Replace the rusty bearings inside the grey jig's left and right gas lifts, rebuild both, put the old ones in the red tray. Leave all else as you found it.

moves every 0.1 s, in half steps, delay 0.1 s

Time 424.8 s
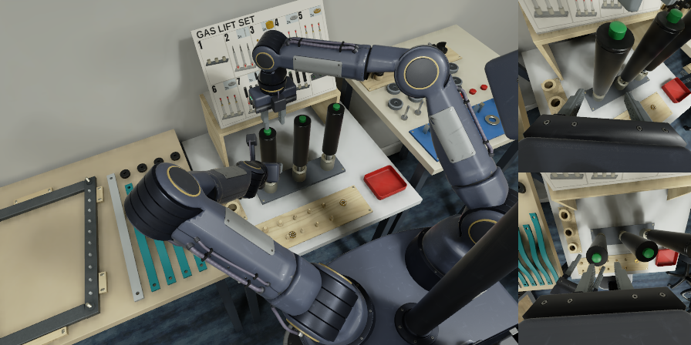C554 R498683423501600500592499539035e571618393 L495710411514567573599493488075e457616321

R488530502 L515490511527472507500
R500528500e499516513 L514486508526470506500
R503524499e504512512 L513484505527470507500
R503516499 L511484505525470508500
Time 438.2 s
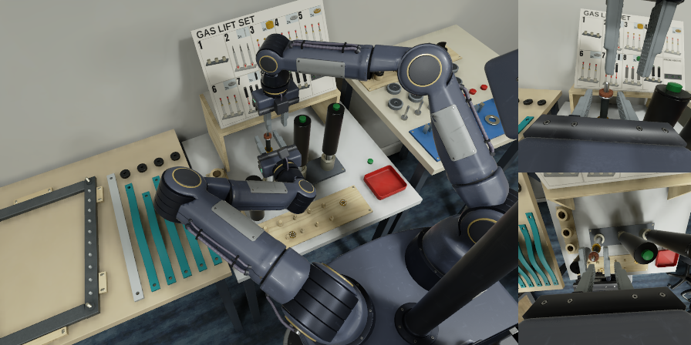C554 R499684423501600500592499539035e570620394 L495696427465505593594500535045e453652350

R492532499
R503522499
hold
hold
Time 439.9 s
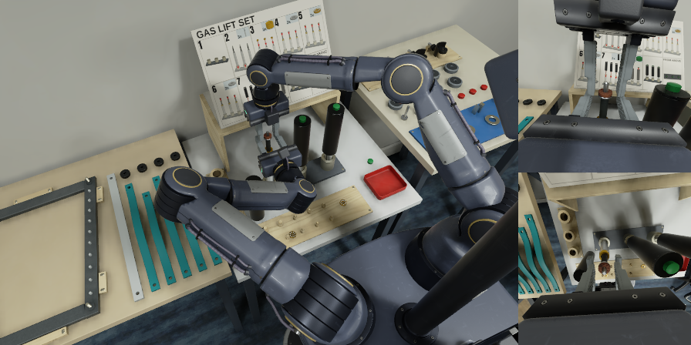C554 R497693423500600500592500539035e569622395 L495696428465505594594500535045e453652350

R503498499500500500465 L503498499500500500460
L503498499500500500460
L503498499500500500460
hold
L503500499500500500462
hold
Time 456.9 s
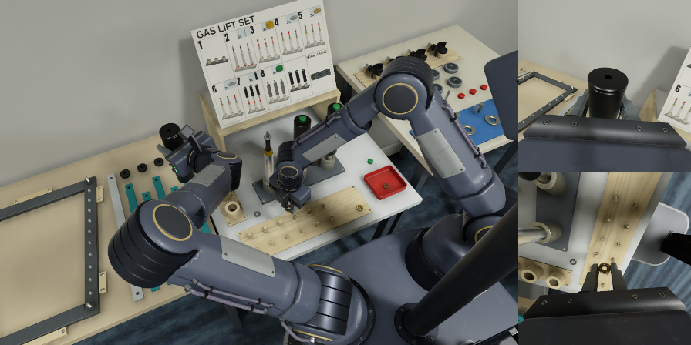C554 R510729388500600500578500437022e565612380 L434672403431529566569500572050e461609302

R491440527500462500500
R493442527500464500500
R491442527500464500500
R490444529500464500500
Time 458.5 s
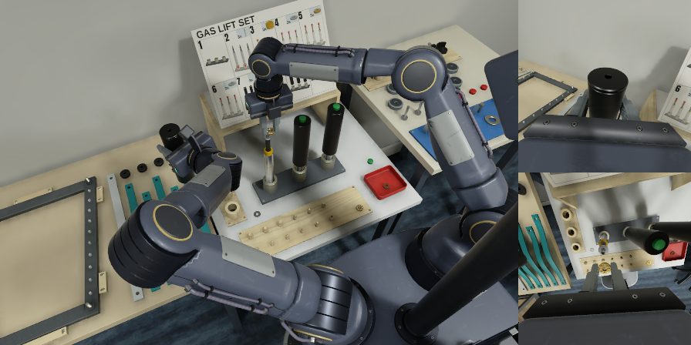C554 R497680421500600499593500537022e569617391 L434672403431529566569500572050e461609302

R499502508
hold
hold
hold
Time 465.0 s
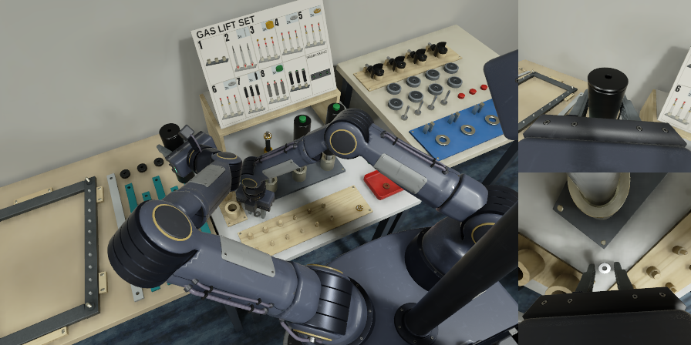C554 R485762400500600500592500462035e544652386 L434672403431529566569500572050e461609302

R503498499500500500465
hold
hold
hold
hold
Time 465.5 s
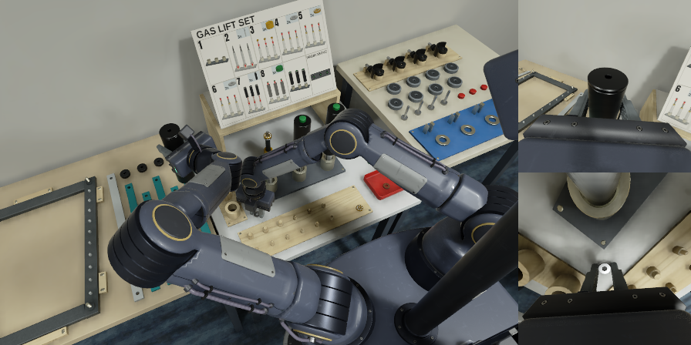C554 R485762400500600500592500462022e544652386 L434672403431529566569500572050e461609302

hold
R501484498
R503458499
R504428500500494500500
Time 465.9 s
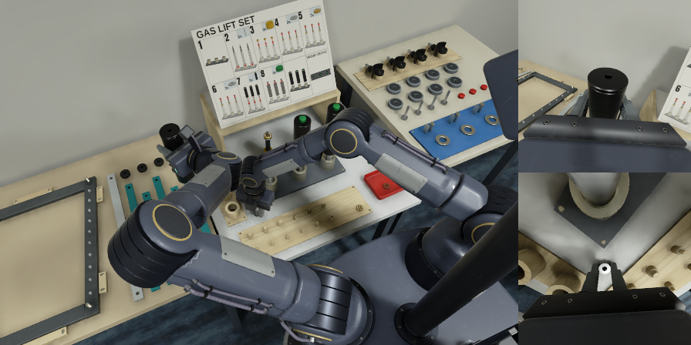C554 R485758399500600500592500462021e544649386 L434672403431529566569500572050e461609302

R509404504500486500500e531436508
R515390506500478500500
R518386509500472500500
R520388510500468500500
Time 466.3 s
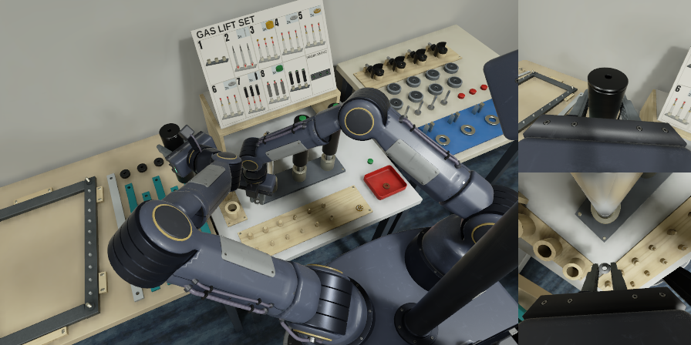C554 R488737401500600500597500475021e552634388 L434672403431529566569500572050e461609302

R521388511500466500500
R523388514499464497500
R524390516499464497500
R522392520500464500500
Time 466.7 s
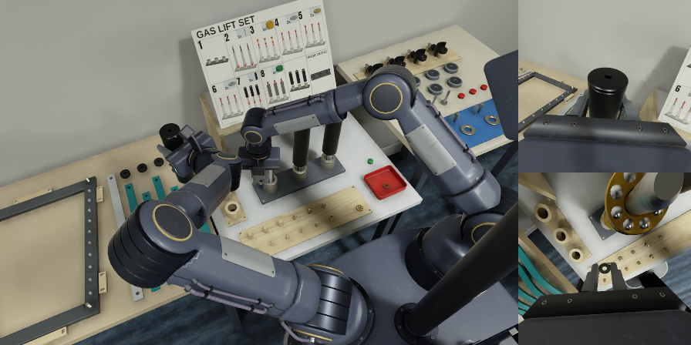C554 R492714404500600500600500501021e561622388 L434672403431529566569500572050e461609302

R522390524500464500500e544466509
R521396533500466500500
R520402541500468500500
R517410553500470500500
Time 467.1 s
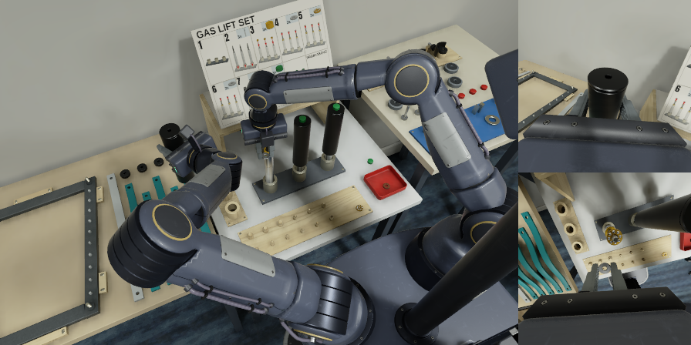C554 R496691411500600500596500527021e570615390 L434672403431529566569500572050e460609302

R510426565500476500500
R503454560500484500500
R503484540500492500500
R503500519
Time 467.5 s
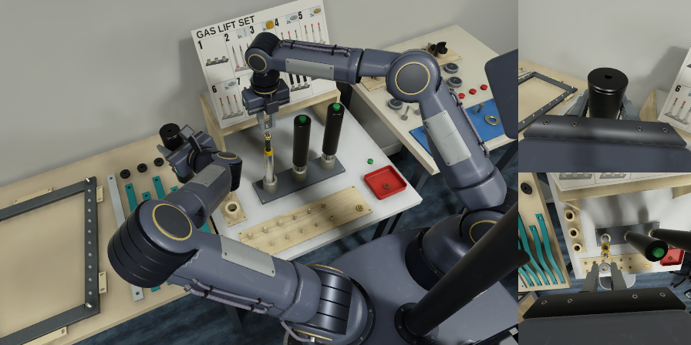C554 R497681423500600499592500539021e569618392 L434672403431529566569500572050e460609302

R502502505503498499500
hold
hold
hold
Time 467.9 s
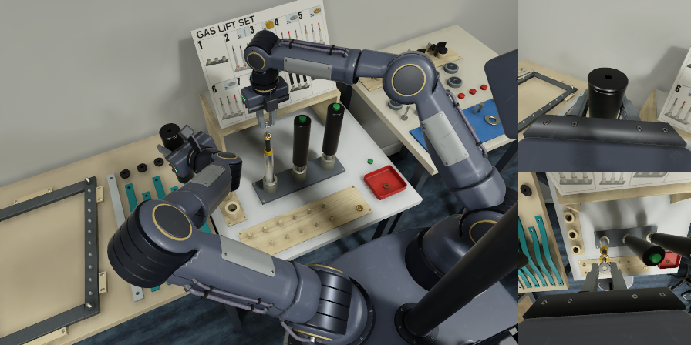C554 R497681424501600500592499540021e569619392 L434672403431529566569500572050e460609302

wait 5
R503514497
R503528497
R503530499
R503526499
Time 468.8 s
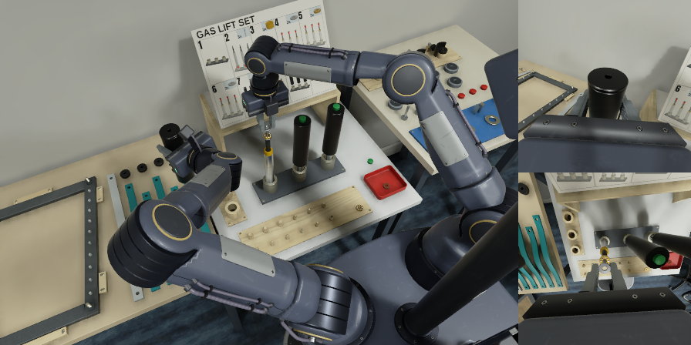C554 R497686423501600500592499540021e569619393 L434672403431529566569500572050e460609302

R503522499
R504520500
R504518500
R503514499
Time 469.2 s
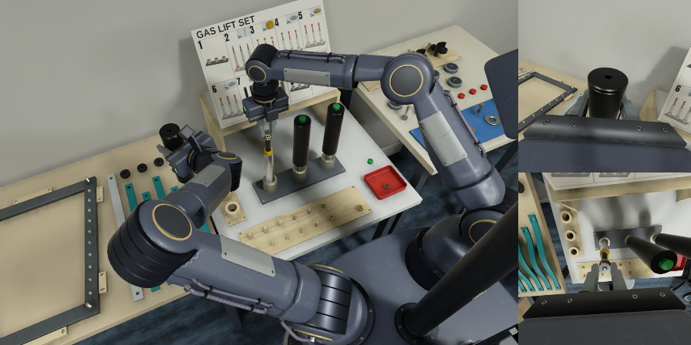C554 R497690423500600500592499540021e569620394 L434672403431529566569500572050e460609302

R503508499
hold
hold
R503500499499500502514
hold
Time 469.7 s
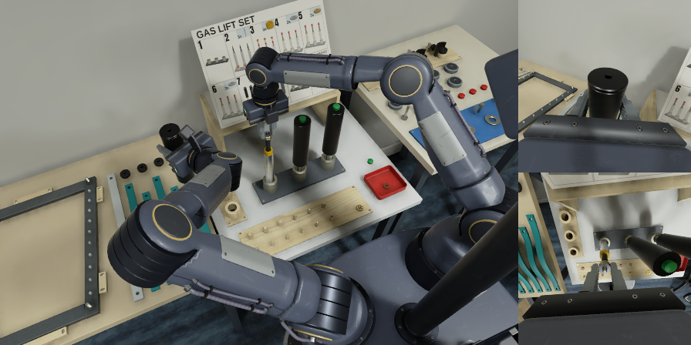C554 R497691423500600500592500540021e569621394 L434672403431529566569500572050e460609302

hold
hold
hold
hold
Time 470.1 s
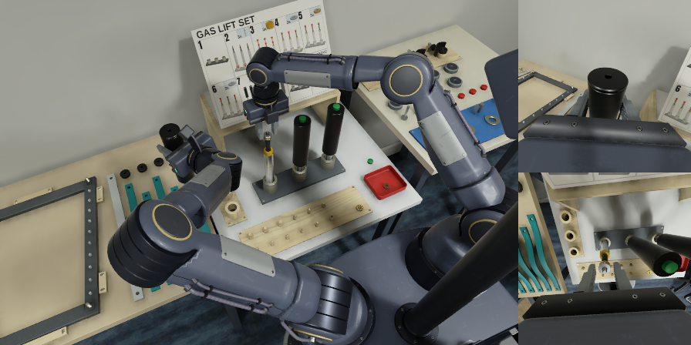C554 R496692424500600500592500540035e569621394 L434672403431529566569500572050e460609302

R503486497 L516490504500502500500
R503464497 L536482513500504500500
R518454499500500500500 L562472523500510500500
R543462496 L580464533500514500500e514490514
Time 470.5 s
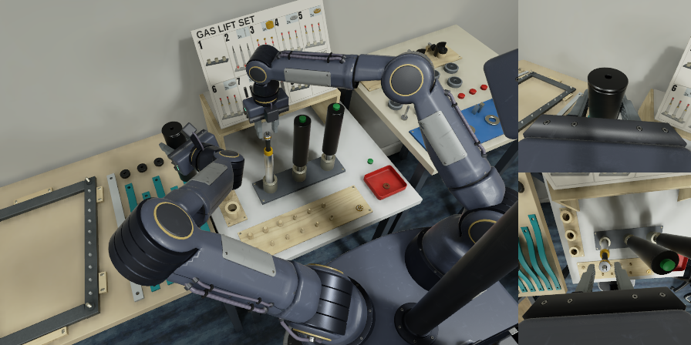C554 R497687423500600500592500540035e570619393 L438670405432530567571500571050e462607304

R571480495 L591458537500518500500e514490512
R593496491 L594454539502522501500e517488511
R608512490 L598452540501526503500e517486511
R608526490 L596456540499526502500e514488512
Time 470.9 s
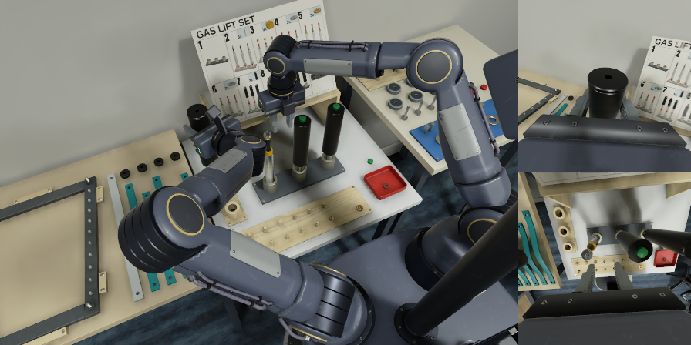C554 R513684422500600500592500540035e587608393 L457661414443529577580499560050e466604306

R603538492 L594460539500524500500e512492518
R599548495 L594462539500524500500e507498525
R597554501 L597466538502522501500
R594560504e553498507 L598472536502520501500
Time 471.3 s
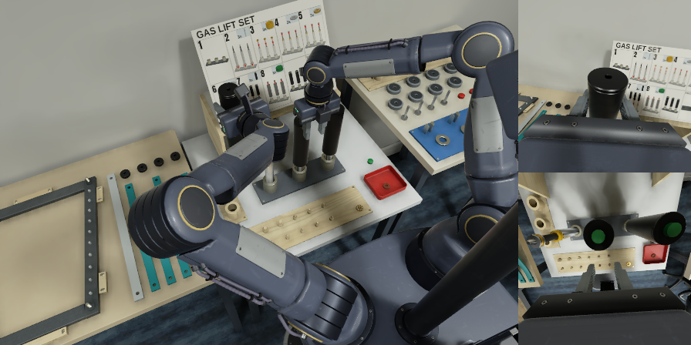C554 R534694421500600500592500540035e602603392 L477653422457530585589500545050e468603311

R588564508e546504510 L586478533500516500500
R586570512e538508513 L565484525500510500500
R578570515e530512517 L540492512500506500500
R578574521e525520523
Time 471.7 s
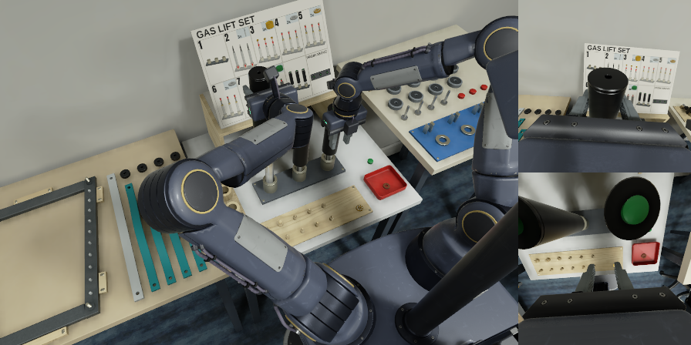C554 R552708424500600500592500540035e610605394 L493650429466530589593500536050e469604319

R575576527e521526528
R570576531e517530533
R565576536e515536537 L501496498
R563576541e516544541
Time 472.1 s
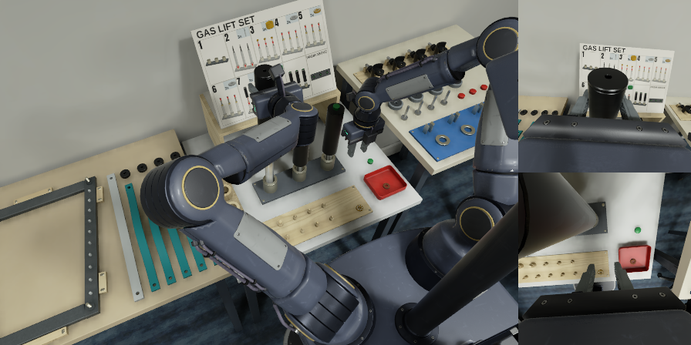C554 R568725430500600500592500540035e615611401 L494650429467530590594500535050e469604319

R561576547
R557574551
R549572555
R545568559
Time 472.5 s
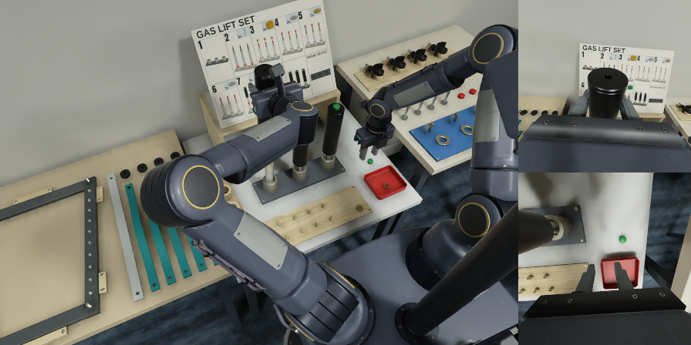C554 R580741440500600499592500540035e618623410 L494650429467530589594500535050e469604319

R531554550
R518540529
R506524511
R503510503
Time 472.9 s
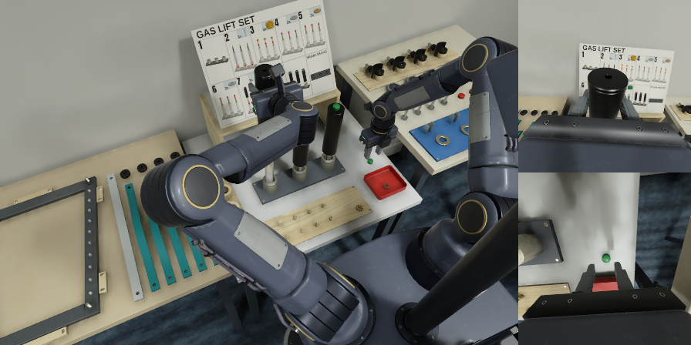C554 R586752449500600499592500540035e619632415 L494650429467530589594500535050e469604319

R500500500
hold
hold
hold
hold
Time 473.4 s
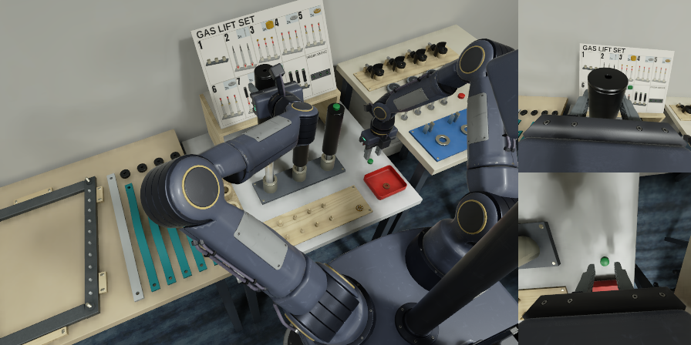C554 R586753450500600500592500540035e619632415 L494650429467530589594500535050e469604319

hold
hold
hold
R499498497
L500496496
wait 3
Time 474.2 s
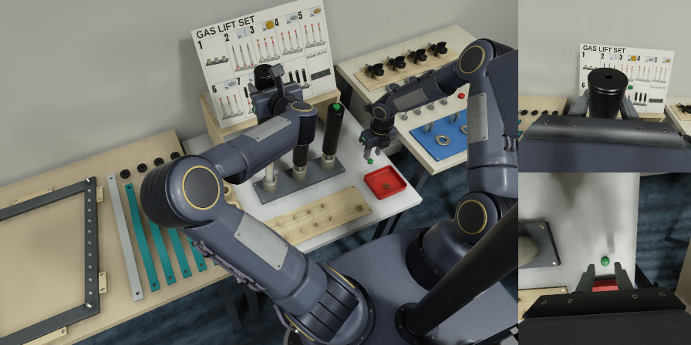C554 R586753450500600500592500540035e619632415 L494650429467530589594500535050e469604319

R501514498
R501528498
R503530499 L501498498
R503524499
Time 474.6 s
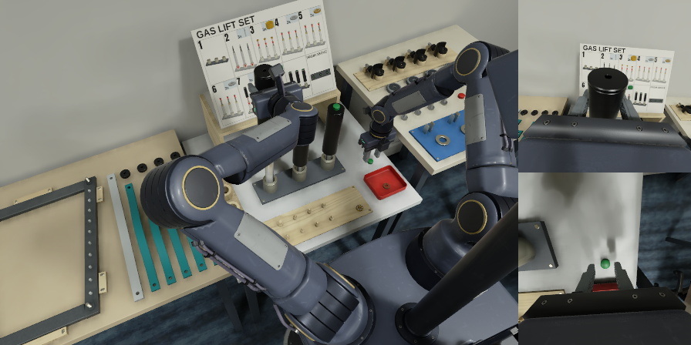C554 R586758450500600500592500540035e618635417 L494650429467530589594500535050e469604319

R502520496
R499518497
hold
R501502498
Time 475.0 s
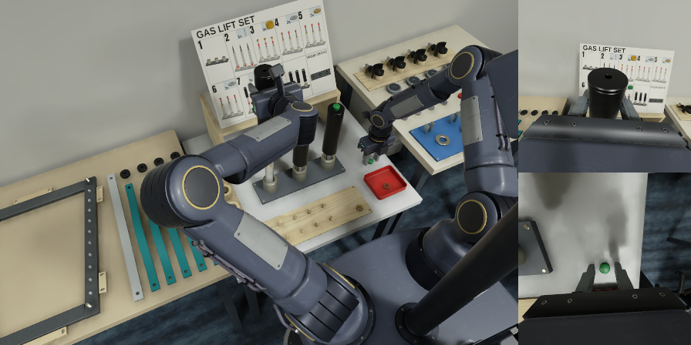C554 R586762450500600500592500540035e617638418 L494650429467530589594500535050e469604319

hold
R501498498500500500465
hold
hold
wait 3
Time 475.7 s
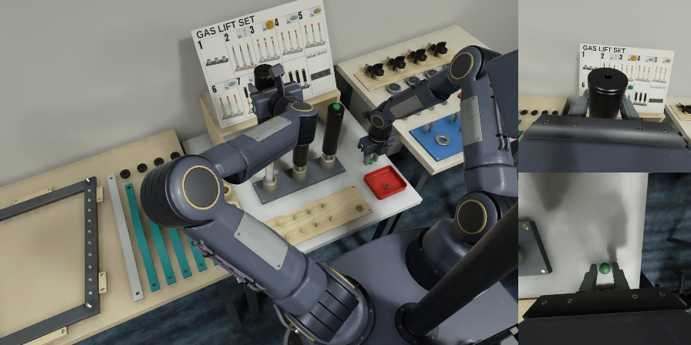C554 R586761450500600500592500540019e617638418 L494650429467530589594500535050e469604319

hold
hold
R501486498 L501506498
R501464498 L501524498
R494446489 L501538498
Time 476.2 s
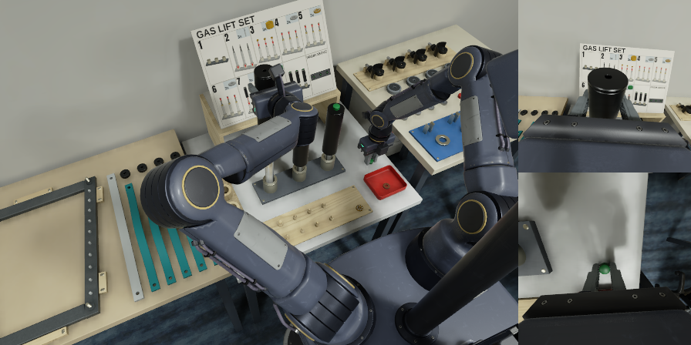C554 R586760450500600500592500540019e618635417 L494651429467530590594500535050e468605320

R485440472e503454477 L501546498
R474434457e497446471 L501552498
R464422446e492436462 L500562496
R457414441e490432457 L500568496
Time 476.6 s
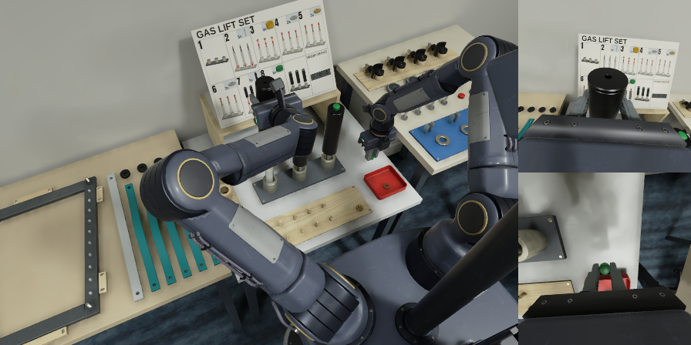C554 R582746443500600500592500540019e617623410 L494662430467529590594500535050e464612327

R452412443e490436455 L500574496
R448412448e490444455 L501576498
R445410456e490452455 L501578498
R441412460e488460461 L501576498
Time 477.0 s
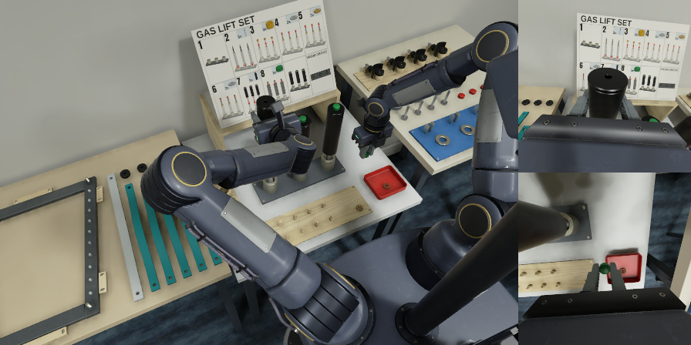C554 R572728432500600500592500540019e615610400 L494678430467529590594500535050e460623337

R435412464e486466466 L502580496
R430416471 L502572496
R427420478 L501560498e490554530
R421420482 L501548498
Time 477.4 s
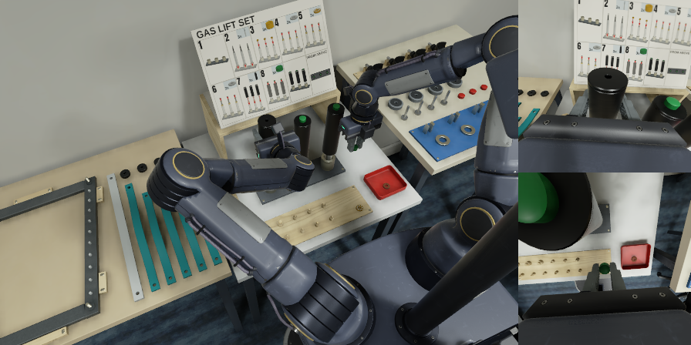C554 R557709426500600500592500540019e611604394 L494695430467529590594500535050e457635346

R417426485 L502534496
R411430489 L502526496
R410438493 L501522498
R406442498 L501516498
